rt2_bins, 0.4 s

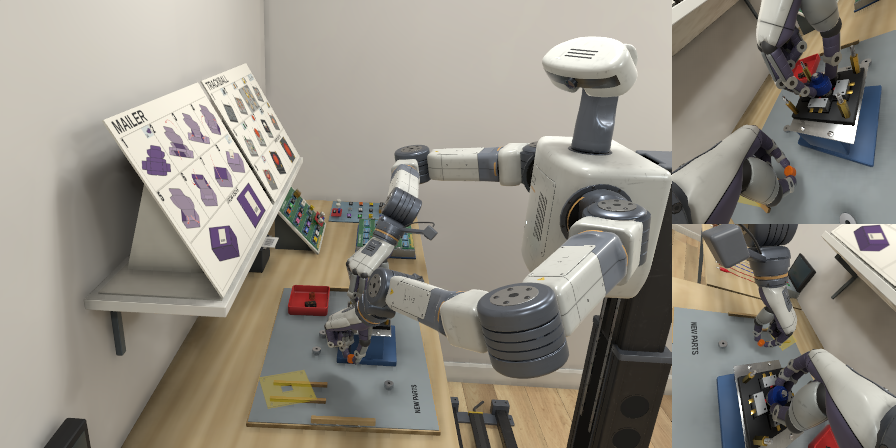R 469 19 977, 0 1 -100, 70 71 0, 22, tips 15 28 124, 24 64 126, 7 65 125, -10 42 58, -22 41 52. L 502 149 922, 0 0 -100, -77 64 0, 4, tips 15 -33 124, 16 -59 125, 7 -45 65, -10 -42 58, -22 -41 53. Base. Camera 471 1118 1579, 6 -93 -36, -100 -8 2

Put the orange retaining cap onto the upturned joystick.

0 128 128 125 128 128 128 236 128 127 128 128 128 128 128 128 128 128 128 128 128 128 128 128 128 128 128 128 128 255 128 128 128 128 128 128 128 128 128 128 128 128 128 128 128 128 128 128
